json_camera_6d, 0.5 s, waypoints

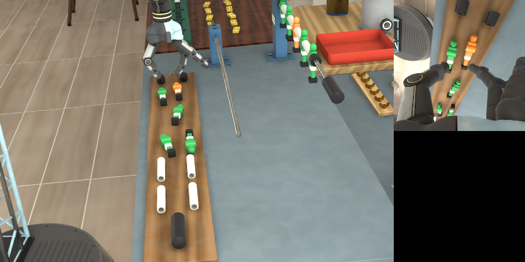R -95 -198 2015, 7 88 47, 95 -20 22, 44, tips 0 -36 176, 30 123 159, 0 32 178, -30 123 159. Camera 873, -8 -88 -48
{"arm": {"position": [-0.095, -0.198, 2.015], "rotation": [-0.292, -0.436, 0.851, 0.954, -0.200, 0.225], "gripper": 0.044, "thumb": [0.000, -0.036, 0.176], "index": [0.030, 0.123, 0.159], "middle": [0.000, 0.032, 0.178], "ring": [-0.030, 0.123, 0.159]}}

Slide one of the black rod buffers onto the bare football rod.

{"arm": {"position": [-0.052, -0.233, 2.136], "rotation": [-0.058, -0.476, 0.878, 0.996, -0.091, 0.016], "gripper": 0.048, "thumb": [0.000, -0.037, 0.176], "index": [0.030, 0.125, 0.157], "middle": [0.000, 0.034, 0.179], "ring": [-0.030, 0.125, 0.157]}}
